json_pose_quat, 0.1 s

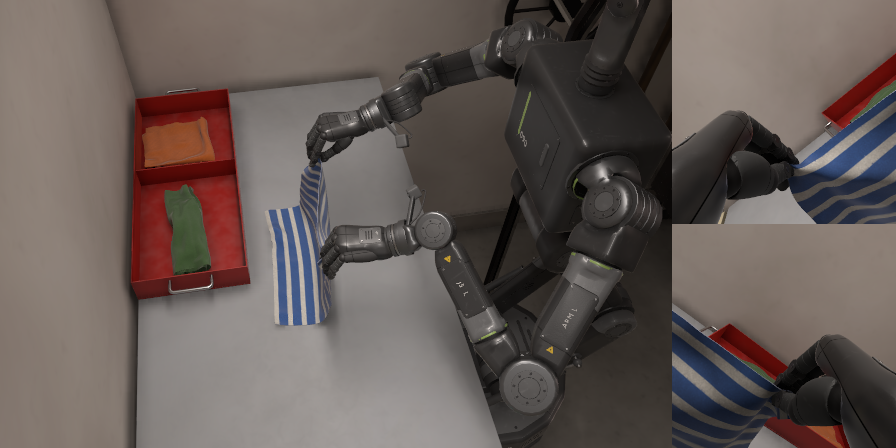R 478 -150 210, 51 5 -86, 85 9 51, 0, tips 16 46 124, 21 55 127, 5 48 126, -13 47 122, -28 49 109. L 488 118 211, 51 -7 -86, -85 12 -51, 0, tips 16 -52 122, 24 -56 127, 5 -40 120, -12 -47 121, -28 -49 109. Base. Camera 585 825 1234, -9 -61 -79, -99 15 0
{"right": {"position": [0.478, -0.150, 0.210], "rotation": [0.178, 0.646, 0.715, 0.199], "gripper": 0.000, "thumb": [0.016, 0.046, 0.124], "index": [0.021, 0.055, 0.127], "middle": [0.005, 0.048, 0.126], "ring": [-0.013, 0.047, 0.122], "little": [-0.028, 0.049, 0.109]}, "left": {"position": [0.488, 0.118, 0.211], "rotation": [0.174, -0.631, 0.729, -0.201], "gripper": 0.000, "thumb": [0.016, -0.052, 0.122], "index": [0.024, -0.056, 0.127], "middle": [0.005, -0.040, 0.120], "ring": [-0.012, -0.047, 0.121], "little": [-0.028, -0.049, 0.109]}, "base": [0.000, 0.000, 0.000]}

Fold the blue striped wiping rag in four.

{"right": {"position": [0.456, -0.150, 0.188], "rotation": [0.162, 0.651, 0.720, 0.178], "thumb": [0.021, 0.084, 0.100], "index": [0.019, 0.028, 0.114], "middle": [0.005, 0.036, 0.119], "little": [-0.027, 0.049, 0.109]}, "left": {"position": [0.463, 0.117, 0.190], "rotation": [0.158, -0.636, 0.734, -0.182], "thumb": [0.021, -0.086, 0.101], "index": [0.019, -0.029, 0.114], "middle": [0.005, -0.038, 0.120], "little": [-0.028, -0.050, 0.109]}}
